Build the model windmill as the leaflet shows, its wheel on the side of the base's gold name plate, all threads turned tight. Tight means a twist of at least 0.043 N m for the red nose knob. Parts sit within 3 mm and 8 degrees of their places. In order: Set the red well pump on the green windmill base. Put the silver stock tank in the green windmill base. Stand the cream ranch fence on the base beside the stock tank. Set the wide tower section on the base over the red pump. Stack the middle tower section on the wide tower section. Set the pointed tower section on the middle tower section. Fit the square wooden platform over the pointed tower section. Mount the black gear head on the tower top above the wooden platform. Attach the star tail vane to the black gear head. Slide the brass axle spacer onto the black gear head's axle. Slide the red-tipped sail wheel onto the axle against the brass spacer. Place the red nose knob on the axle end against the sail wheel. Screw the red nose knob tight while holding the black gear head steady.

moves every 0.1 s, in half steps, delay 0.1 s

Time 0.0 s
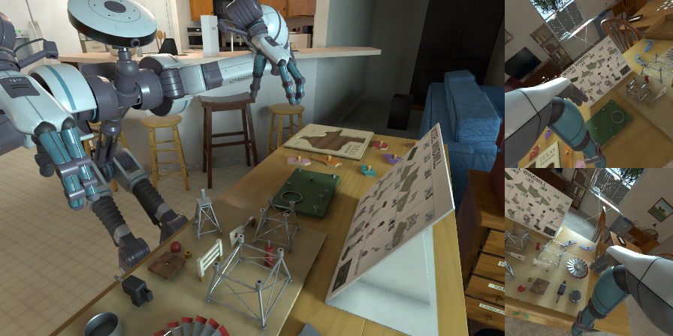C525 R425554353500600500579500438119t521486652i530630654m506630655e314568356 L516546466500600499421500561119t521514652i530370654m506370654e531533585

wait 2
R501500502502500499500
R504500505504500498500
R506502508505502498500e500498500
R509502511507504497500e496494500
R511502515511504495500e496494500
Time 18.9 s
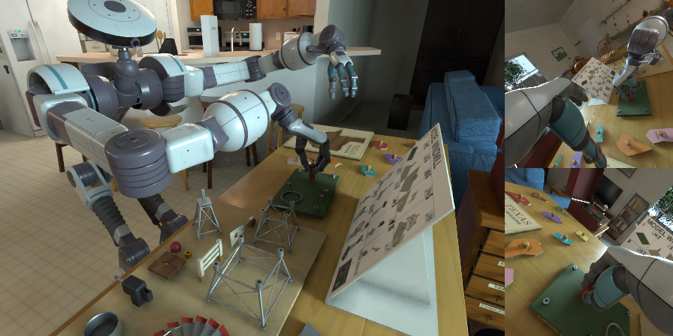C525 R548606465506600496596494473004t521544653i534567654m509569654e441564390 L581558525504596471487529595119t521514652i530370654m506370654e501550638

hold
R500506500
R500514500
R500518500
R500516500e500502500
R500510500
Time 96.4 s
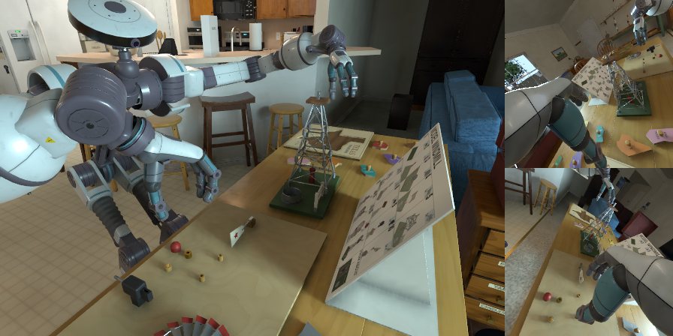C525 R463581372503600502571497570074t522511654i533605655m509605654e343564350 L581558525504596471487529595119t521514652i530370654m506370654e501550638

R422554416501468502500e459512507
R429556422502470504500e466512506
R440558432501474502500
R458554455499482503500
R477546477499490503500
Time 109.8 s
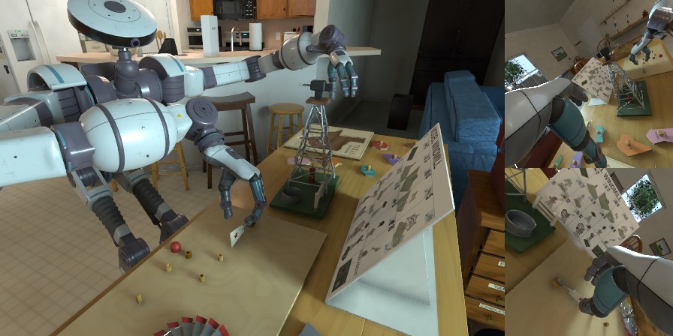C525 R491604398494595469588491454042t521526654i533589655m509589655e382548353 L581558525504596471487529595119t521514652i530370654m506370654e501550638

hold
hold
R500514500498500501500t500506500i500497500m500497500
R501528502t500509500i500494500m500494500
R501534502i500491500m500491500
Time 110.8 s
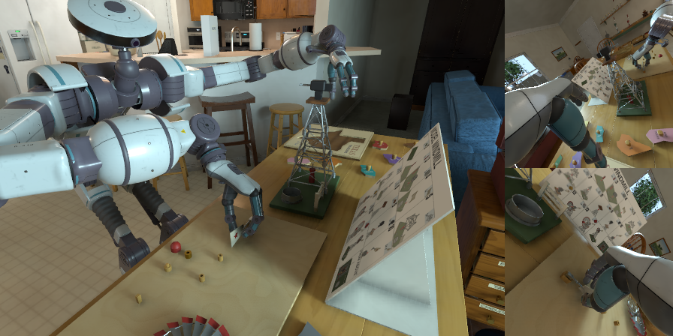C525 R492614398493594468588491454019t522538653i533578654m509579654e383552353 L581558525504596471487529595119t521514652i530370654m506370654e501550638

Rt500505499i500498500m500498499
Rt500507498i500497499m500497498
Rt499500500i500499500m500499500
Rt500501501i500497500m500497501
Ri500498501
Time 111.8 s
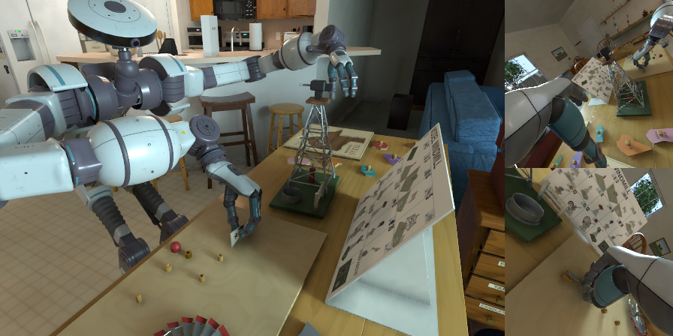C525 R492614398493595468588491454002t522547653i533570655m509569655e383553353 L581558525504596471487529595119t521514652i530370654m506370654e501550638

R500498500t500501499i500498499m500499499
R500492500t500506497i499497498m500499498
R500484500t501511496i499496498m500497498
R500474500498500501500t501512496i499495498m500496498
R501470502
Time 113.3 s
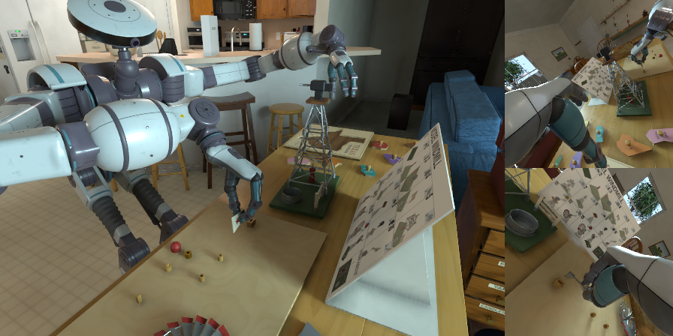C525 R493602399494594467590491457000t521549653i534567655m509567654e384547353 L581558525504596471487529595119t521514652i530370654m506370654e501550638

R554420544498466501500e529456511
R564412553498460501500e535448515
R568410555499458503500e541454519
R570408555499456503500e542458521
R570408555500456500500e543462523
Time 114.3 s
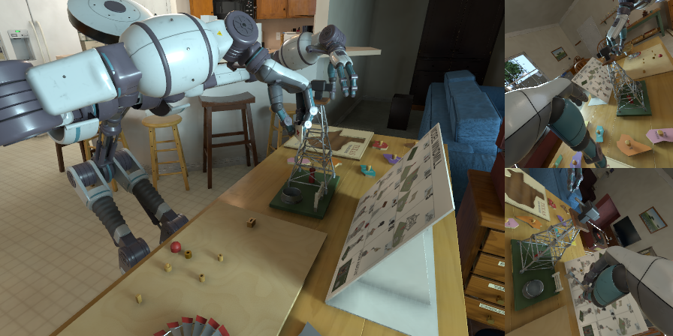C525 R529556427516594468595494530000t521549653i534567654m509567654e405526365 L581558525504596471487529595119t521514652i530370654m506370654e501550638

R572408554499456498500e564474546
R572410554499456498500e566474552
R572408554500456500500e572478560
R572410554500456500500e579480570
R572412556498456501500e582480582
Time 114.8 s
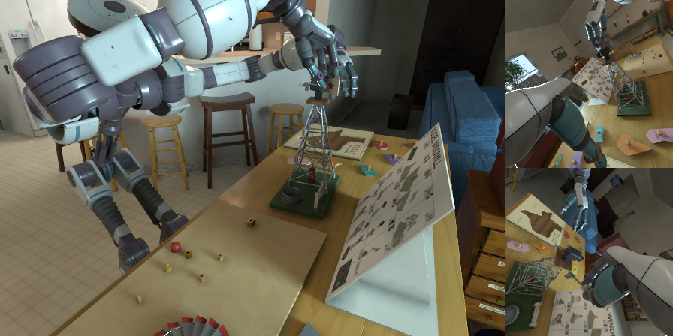C525 R548531441527594477575495566000t521549653i534567654m509567654e424520378 L581558525504596471487529595119t521514652i530370654m506370654e501550638

R575426557497454499500e587484593
R574450555497454499500e585488600
R558504542498464501500e563508573
R539548529498478501500
R520564511499490498500
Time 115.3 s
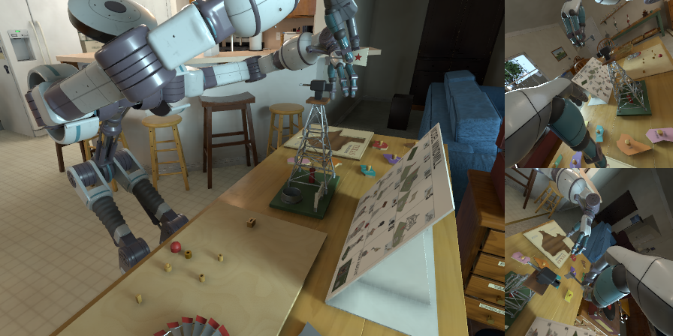C525 R566521456532594487545497589000t521549653i534567654m509567654e445516402 L582558525504596471487529595119t521514652i530370654m506370654e501550638

R507552501
R499528498
hold
hold
hold
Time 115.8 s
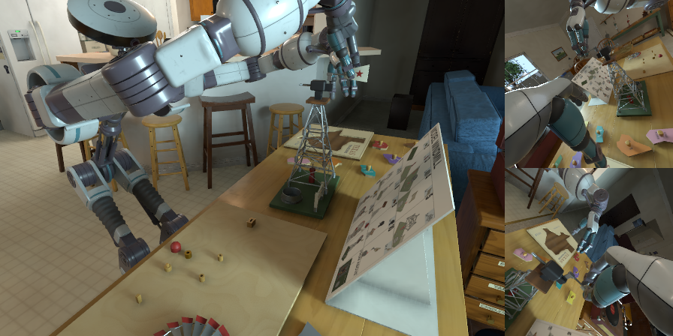C525 R567530456534593488543496590000t521549653i534567654m509567654e447523401 L581558525504596471487529595119t521514652i530370654m506370654e501550638

R501506497498500501500
R501510497496500502500
R502508499
R500506500
R500506500
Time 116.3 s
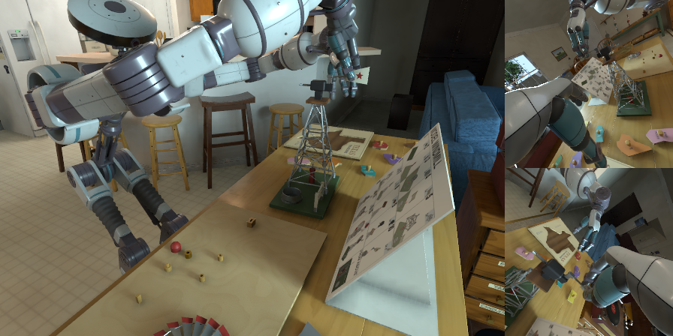C525 R568531456533593486543498590000t521549653i534567654m509567654e447524401 L581558525504596471487529595119t521514652i530370654m506370654e501550638

R500508500
hold
hold
hold
R500504500
R499512498
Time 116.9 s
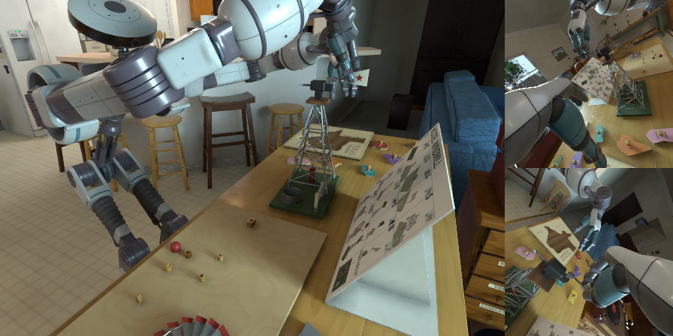C525 R568533456533593486543498590000t521549653i534567654m509567654e447524401 L581558525504596471487529595119t521514652i530370654m506370654e501550638

R499516498502500499500
R500514500
R500508500502502499500
hold
hold
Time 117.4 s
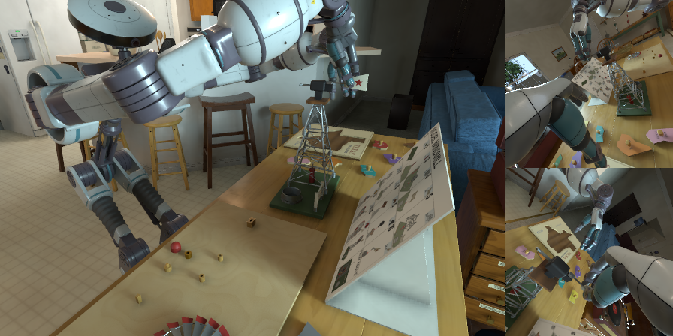C525 R568536456533593487544497590000t521549653i534567654m509567654e446527399 L582558525504596471487529595119t521514652i530370654m506370654e501550638

hold
Rt501505499i499497499m500498499
Rt500501500i500499500m500499500
Rt500499500i500501500m500501500
hold
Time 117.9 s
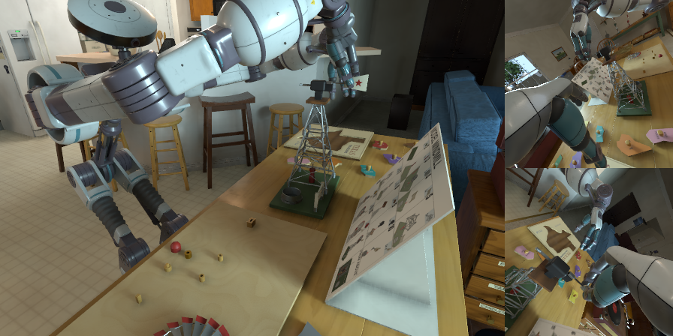C525 R568536456533593487544497590000t521548653i534568655m509568655e446527399 L581558525504596471487529595119t521514652i530370654m506370654e501550638

Rt500499500i500501500m500501500
Ri500502500m500502500
Rt500495500i500506500m500505500
Rt500491500i500509500m500509500
Rt500491500i500509500m500509500
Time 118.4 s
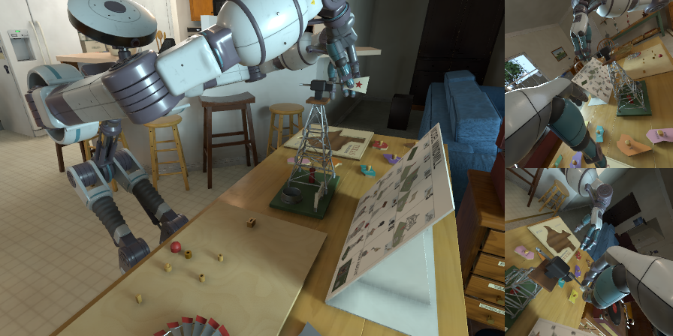C525 R568536456533593487544497590006t521545653i534572655m509572654e446527399 L581558525504596471487529595119t521514652i530370654m506370654e501550638

Rm500506500
hold
hold
R500492500e499486503
R500474500 Le500498500
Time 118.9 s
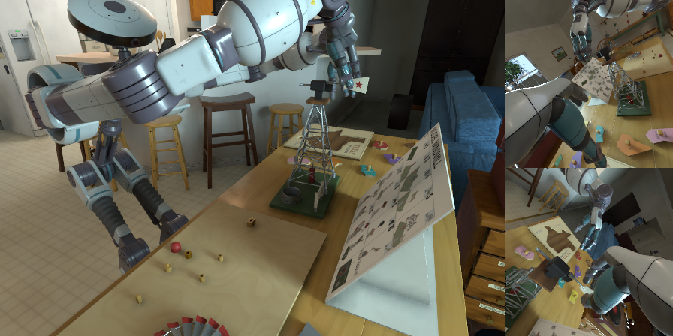C525 R568536456533593487544497590021t521537653i534579655m509579654e446527399 L581558525504596471487529595119t521514652i530370654m506370654e501550638

R500454500
R501442502
R501448502
R501454502
R500472500
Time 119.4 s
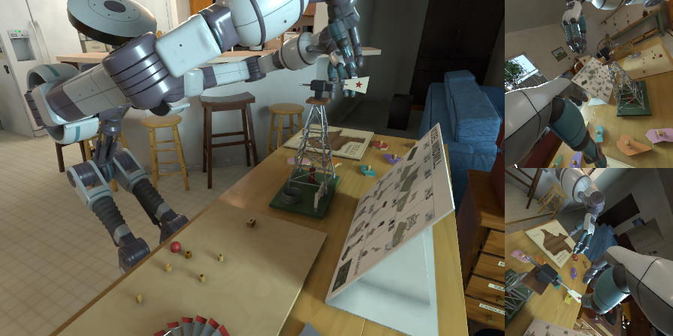C525 R568523456533593487544497590021t521537653i534579655m509579654e447520403 L581558525504596471487529595119t521514652i530370654m506370654e501550638

R500486500
hold
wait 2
Rt500498501i500502501m500499500
Rt500488502i499515503m499491493
Rt500470503i496531503m498478472
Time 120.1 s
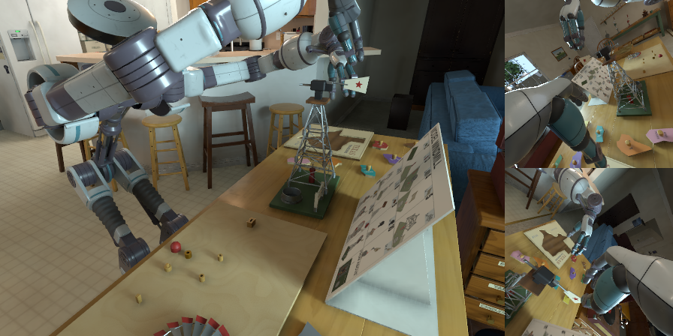C525 R568521456533593487544497590023t521536654i534581655m509579654e447517405 L581558525504596471487529595119t521514652i530370654m506370654e501550638

Rt501461500i492541499m499478454
Rt501462497i493534496m500488452
Rt501475496i493520495m501498469
Rt500487497i495508497m501499485
Rm501498493
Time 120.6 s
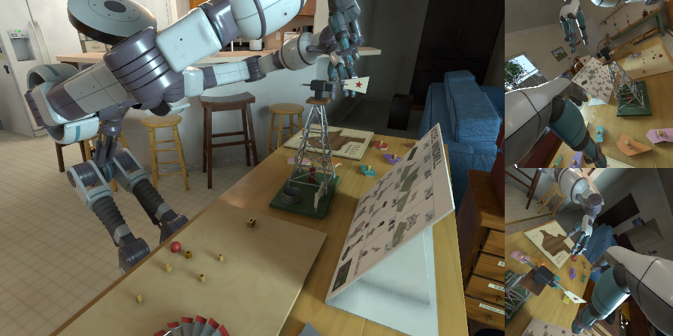C525 R568521456533593487544497590082t522489653i525627654m508556598e447517405 L581558525504596471487529595119t521514652i530370654m506370654e501550638

Ri498502499
Rm500500498
R496492495t500503501i499497501
R487474490501502502500t499506501i499493501
R467476475503508503500t500509501i500490501
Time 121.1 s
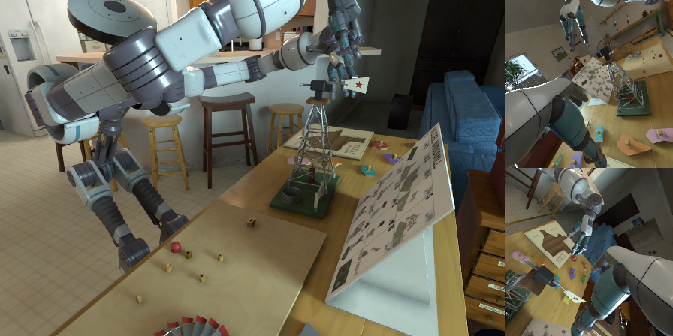C525 R567519456533593487544497590082t522488652i522626654m508554593e447517405 L582558525504596471487529595119t521514652i530370654m506370654e501550638

R440502458506514504500t500511500i500490500e447506429
R423534440506520504500t500511500i500493499
R416552434507520506500t500511500i500493499
R417562436510520507500t500511500i500492500e419546405
R417566440510520507500t500510499i500490496e416542412
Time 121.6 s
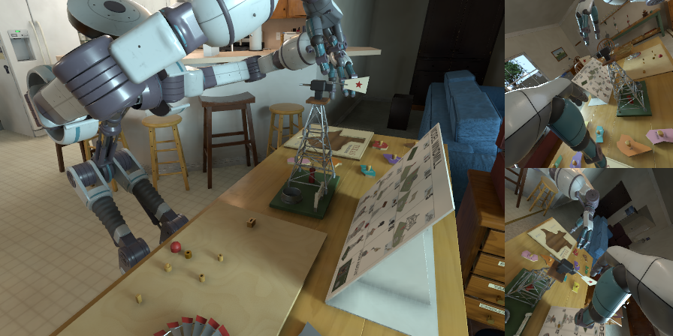C525 R550525443528595487557494582058t522504653i522611655m508555593e434520387 L581558525504596471487529595119t521514652i530370654m506370654e501550638

R417566440508520508500t500510494i500489491e410540419
R416566438508520508500t502511486i502490486e410542428
R416562438507520506500t503511482i503491484e408538435
R416568438508520508500t502507486i503491489e406542441
R419564439508520508500t501506493i502491495e405538448
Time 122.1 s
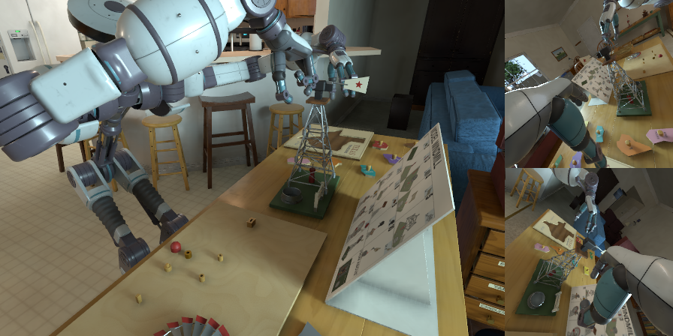C525 R527542427522597488572492569031t524522638i524593638m508555593e410531366 L581558525504596471487530595119t521514652i530370654m506370654e501550638

R419566439510520507500t499507497i501491499e403542453
R419562439507520506500t500509499i501495500e399534459
R418566438507520506500t500501501i500499500e397538464
R417564440508520508500t500500499i500496499m500500499e398536471
R416566438508520508500t500499500i500498500m500500501e394532477
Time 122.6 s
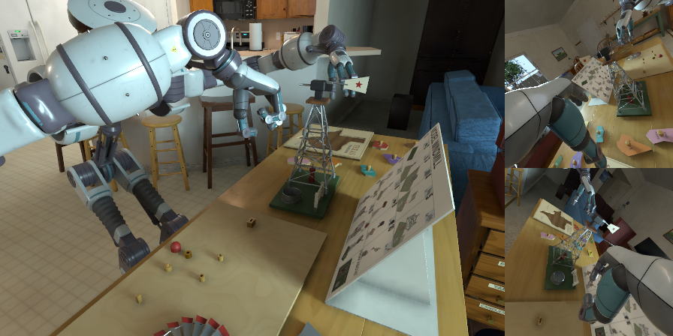C525 R507558412516598491583491555018t524531634i526584635m508555593e383542353 L581558525504596471487530595119t521514652i530370654m506370654e501550638

R419564439507520506500t500504499
R419564439507520506500m500500501
R418566438508520508500t500501500i500499500
R418564438508520508500t500502499i500497499m500500497e393524499
R422568440507520506500t500502500i500501500m500500499e395522504
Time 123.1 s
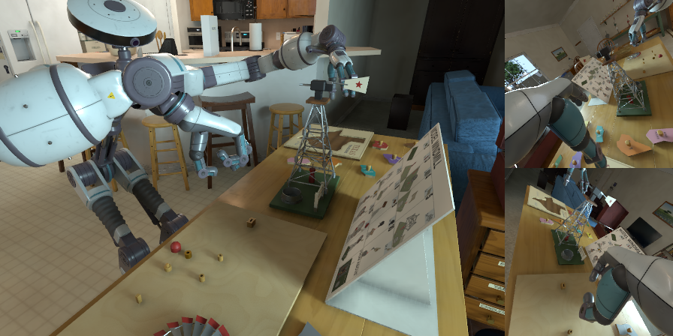C525 R482577395509600496593493536015t524532633i526582635m508554593e354551349 L581558525504596471487529595119t521514652i530370654m506370654e501550638

R426576445507518506500t500502500i500501500e399520509
R435584452506516504500
R448590462504512505500m500500501
R464592472503510503500
R477592482501506502500
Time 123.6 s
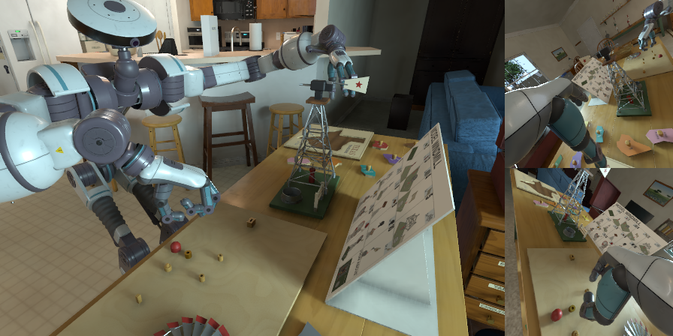C525 R465599382505600501598495522013t524534633i526582635m508554592e329557351 L581558525504596471487529595119t521514652i530370654m506370654e501550638

R487580490501504502500
R494560496e490510502
R499536498
R500516500
hold
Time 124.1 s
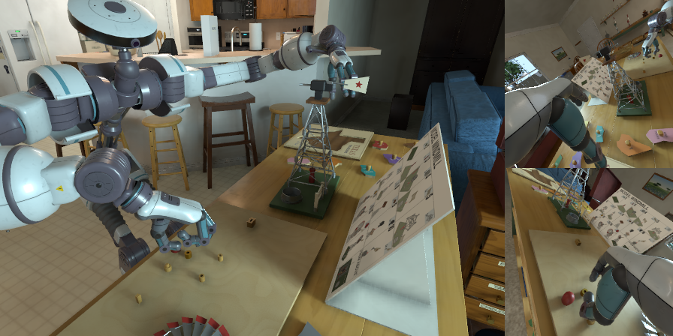C525 R463615380504600501598496519013t524534633i526582635m508554593e324562353 L581558525504596471487529595119t521514652i530370654m506370654e501550638

hold
hold
R498512501
R498524501
R498528501
R500524500499500498500
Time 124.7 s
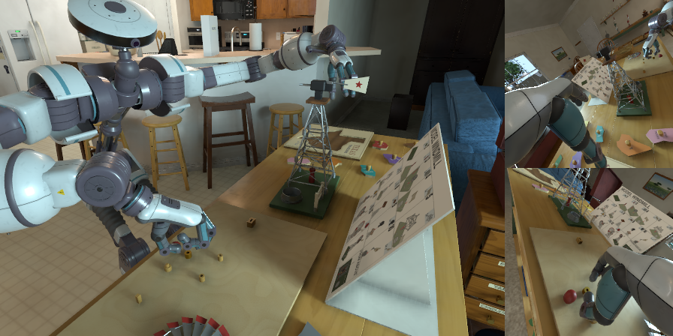C525 R462618380504600501598496519013t524534633i526582635m508554593e323563353 L581558525504596471487529595119t521514652i530370654m506370654e501550638

R500514500
hold
R500500500
hold
Rt500501500i500499500
Rt500505500i501495500
hold
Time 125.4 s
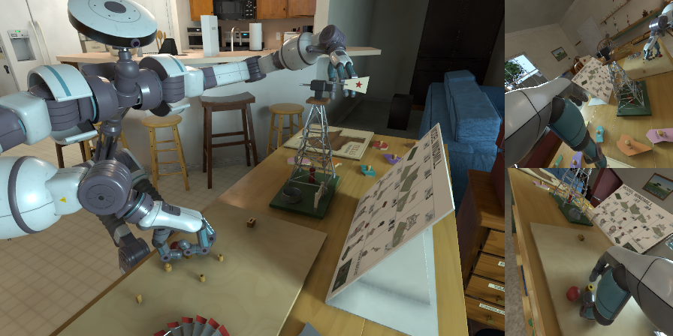C525 R462621380505600501598495519013t524534633i526582635m508554593e323564353 L581558525504596471487529595119t521514652i530370654m506370654e501550638

Ri501495500
Ri500495500
Ri500495500
Rt499501500i500495500
Rt500503500i501495500
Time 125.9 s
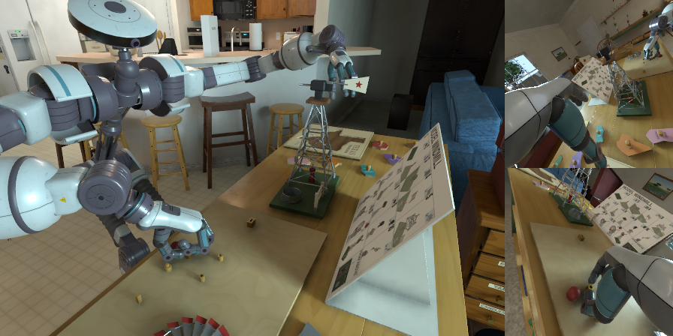C525 R462621380505600501598495519004t525539633i527574635m508554593e323564353 L581558525504596471487529595119t521514652i530370654m506370654e501550638

Rt500499500i500499500
Rt500501499i500499499m500500499
R500500500t500503498i500498498m500499496
R500492500
R500482500t501504499i501497499m500500496
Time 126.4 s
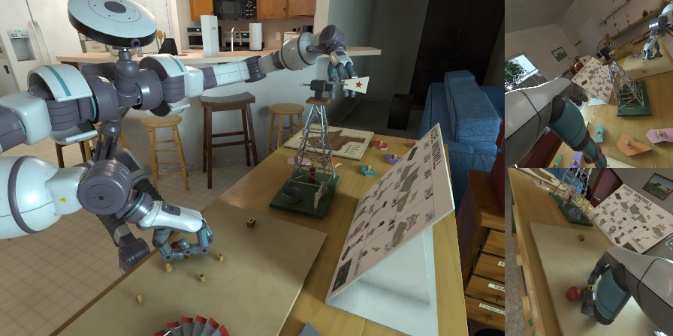C525 R462621380505600501598495519003t524540633i527572635m508554592e323564353 L581558525504596471487529595119t521514652i530370654m506370654e501550638

R500474500m500500496
R500472500m500500496
R500470500i500496499m500500496
R500470500m500500496
R500482500
